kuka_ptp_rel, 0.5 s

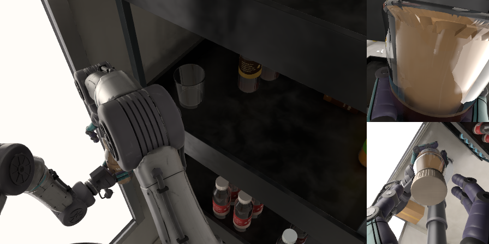R joints 141 -13 21 81 -1 -53 117, 377 -23 1162, 6 8 -100, -5 -100 -8, 51, tips 0 -32 96, 8 30 97, -8 30 97. L joints 98 -11 10 95 -37 82 -95, 397 -40 1056, 64 -77 0, 77 64 -1, 12, tips 0 15 93, 8 -7 93, -8 -9 92. Torso joints 483. Camera -86 -173 1771, 62 0 -78, -9 -99 -7

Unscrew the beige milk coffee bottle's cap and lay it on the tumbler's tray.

R: PTP_REL {A1 -1.00, A2 -0.72, A3 -0.01, A4 -1.74, A5 -0.93, A6 -1.83, A7 8.59}
R: GRIP(48.8)
R: SET_thumb({thumb_x 0.0, thumb_y 0.2, thumb_z 0.1})
R: SET_middle({middle_x 0.0, middle_y -0.8, middle_z 0.0})
L: PTP_REL {A1 -0.07, A2 0.01, A3 -0.03, A4 -0.03, A5 -0.03, A6 0.05, A7 0.00}
L: GRIP(0.0)
